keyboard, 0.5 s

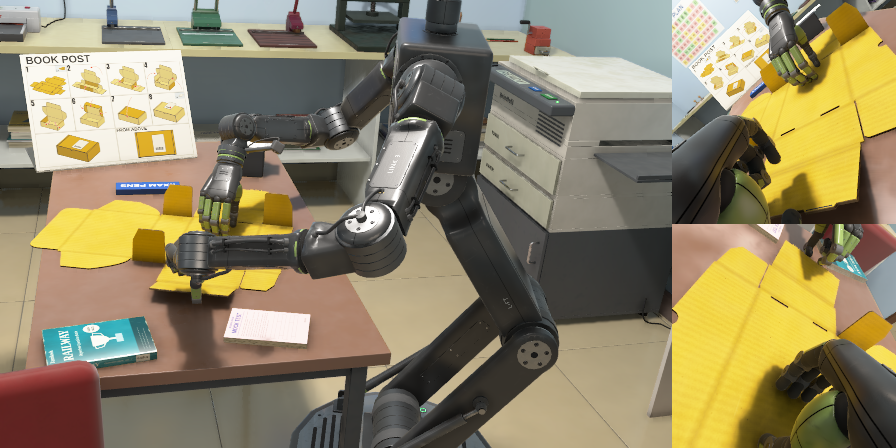R -182 745 1622, 4 100 0, -23 0 -97, 44, tips 15 16 125, 21 75 125, 4 75 125, -13 78 122, -28 80 110. L -208 731 1331, -11 93 34, 23 36 -90, 29, tips 15 -15 108, 17 -75 107, 6 -43 74, -10 -40 66, -22 -39 59. Base. Camera 762, 3 40 91, 100 -8 0

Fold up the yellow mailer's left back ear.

R> w1 z10 thumb 1 1 0 index 0 2 0 middle 0 3 0 L> d2 r19 w5 k9 l3 x8 thumb 1 -2 -2 B 0 0 -0.1
